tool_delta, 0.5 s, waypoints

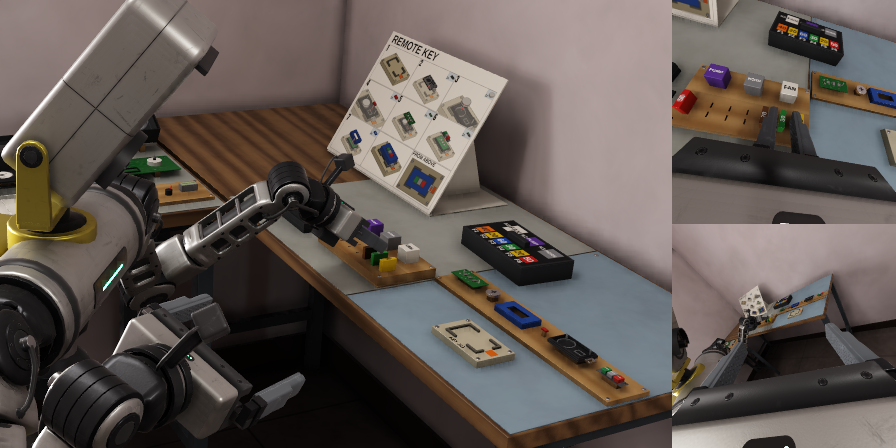R -51 504 928, 50 15 85, 77 37 -52, 110. L 118 731 1739, 71 58 39, 48 0 -88, 18. Base. Camera 792, 3 37 93, 100 -7 0

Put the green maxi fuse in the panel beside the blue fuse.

R500500500 L492500517500500500500 B500500500
